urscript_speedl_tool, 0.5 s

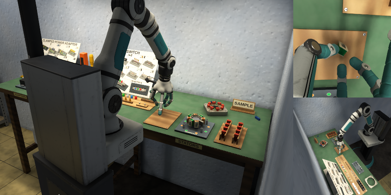R 83 577 1236, -7 99 14, 98 5 19, 28, tips 0 -22 146, 111 -36 131, 13 18 146, -13 17 146, -112 -36 130. Base. Camera 644, 0 40 92, 100 0 0

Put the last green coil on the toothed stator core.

speedl(in_tool([-0.009, 0.002, 0.057, 0.03, -0.01, -0.02]), a=5)
rq_move(210)
set_thumb([0.000, 0.000, 0.000])
set_index([0.000, 0.000, 0.000])
set_middle([0.000, 0.000, 0.000])
set_ring([0.000, 0.000, 0.000])
set_little([0.000, 0.000, 0.000])
set_base([0.000, 0.000, 0.000])
